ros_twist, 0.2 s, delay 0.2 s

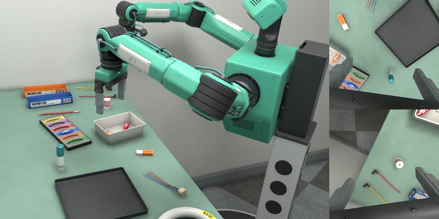R 613 61 225, 0 0 -100, 0 100 0, 110. L 382 517 280, 0 0 -100, -2 100 0, 110. Camera -268 1513 892, 37 -80 -46, -88 -46 8

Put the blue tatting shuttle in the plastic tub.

right_twist: {linear: {x: 0.000, y: 0.000, z: 0.000}, angular: {x: 0.00, y: 0.00, z: 0.00}}
right_gripper: {position: 0.110}
left_twist: {linear: {x: 0.172, y: -0.070, z: -0.057}, angular: {x: -0.01, y: -0.01, z: 0.60}}
left_gripper: {position: 0.062}
